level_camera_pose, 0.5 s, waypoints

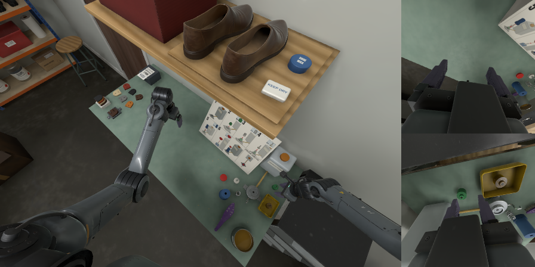R 427 886 92, -10 99 9, -67 0 -75, 46. L -157 725 424, 0 100 0, 93 0 -37, 94. Base. Camera 934, 0 90 44, 100 0 0
R607721273490599509433500425046 L461681356500600500593500463094 B500500500

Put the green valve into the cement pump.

R609726278487599511433500425046 B500499500
